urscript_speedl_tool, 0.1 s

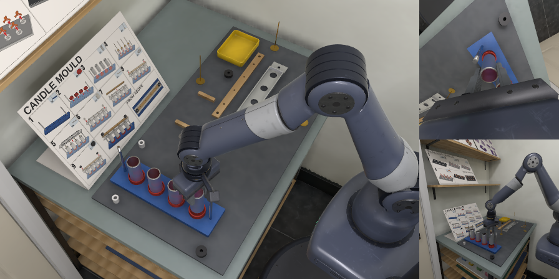R -20 1043 535, 0 100 0, -72 0 -70, 34. Base. Camera 1166, 1 83 56, 100 -1 0

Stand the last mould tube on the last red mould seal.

speedl(in_tool([0.000, 0.000, 0.030, 0.00, 0.00, 0.00]), a=5)
rq_move(187)
set_base([0.000, 0.000, 0.00])
